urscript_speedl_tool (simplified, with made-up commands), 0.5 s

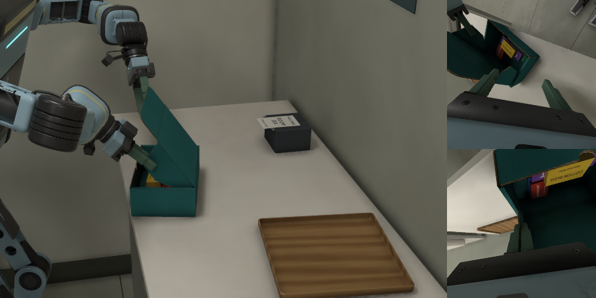R -171 795 1552, 75 66 -2, 4 -2 100, 2. L -214 758 1840, 21 80 -57, -25 60 76, 92. Base. Camera 937, 0 44 90, 100 -1 0

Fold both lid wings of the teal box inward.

right: speedl(in_tool([0.000, 0.000, 0.000, 0.00, 0.00, 0.00]), a=5)
right: rq_move(254)
left: speedl(in_tool([-0.073, -0.001, 0.020, 0.70, 0.38, -0.82]), a=5)
left: rq_move(42)
set_base([0.000, 0.000, 0.000])
